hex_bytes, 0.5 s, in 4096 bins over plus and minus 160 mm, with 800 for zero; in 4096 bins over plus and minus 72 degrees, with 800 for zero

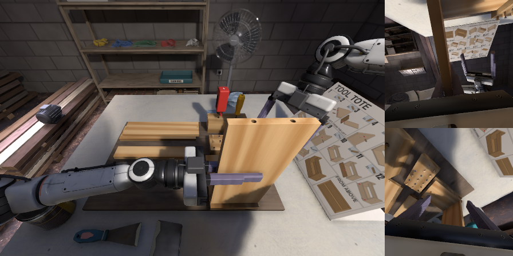R 251 341 309, -30 93 -22, 59 0 -81, 115. L 147 313 182, 100 0 2, -2 0 100, 15. Base. Head 0 43. Camera 528, 0 68 73, 100 0 0

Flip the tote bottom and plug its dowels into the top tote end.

80080080080080080019B87D7FF80A800800800FFF800800800800800
